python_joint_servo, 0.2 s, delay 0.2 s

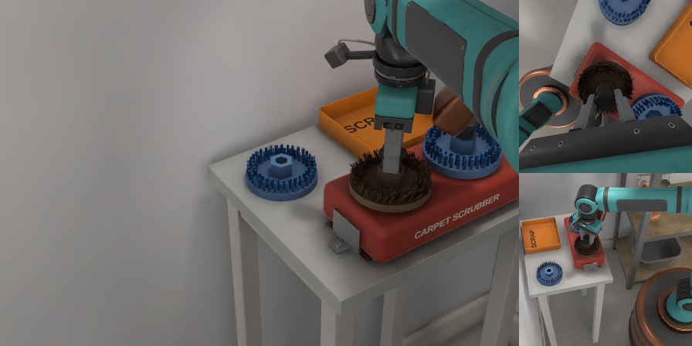R joints 21 -7 108 0 78 111, 551 -190 125, 0 0 -100, 74 -68 0, 33. Camera -140 375 753, 71 -37 -60, -49 -87 -3
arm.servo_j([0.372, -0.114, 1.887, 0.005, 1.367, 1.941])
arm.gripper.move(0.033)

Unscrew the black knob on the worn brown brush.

arm.servo_j([0.371, -0.117, 1.888, 0.005, 1.365, 0.941])
arm.gripper.move(0.024)
